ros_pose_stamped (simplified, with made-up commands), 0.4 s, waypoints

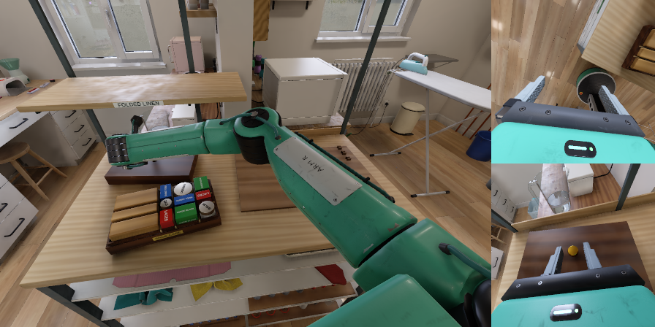R 828 58 100, 78 -20 -59, -27 -96 -2, 41. L 513 440 267, 0 0 -100, 0 -100 0, 110. Base. Head -23 39. Camera 135 -30 540, 71 -30 -63, -38 -92 0
right_pose: {position: {x: 0.8277, y: 0.0582, z: 0.1001}, orientation: {x: 0.884, y: -0.126, z: 0.447, w: 0.051}}
right_gripper: {position: 0.0412}
left_pose: {position: {x: 0.5129, y: 0.4397, z: 0.2672}, orientation: {x: 1.000, y: 0.000, z: -0.001, w: 0.001}}
left_gripper: {position: 0.1100}
base: {forward: 0.0000, left: 0.0000, turn_left: 0.000}
head: {pan: -0.395, tilt: 0.682}

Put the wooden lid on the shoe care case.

right_pose: {position: {x: 0.8452, y: 0.0614, z: 0.0971}, orientation: {x: 0.874, y: -0.161, z: 0.452, w: 0.077}}
left_pose: {position: {x: 0.5128, y: 0.4392, z: 0.2673}, orientation: {x: 1.000, y: 0.000, z: -0.001, w: 0.001}}
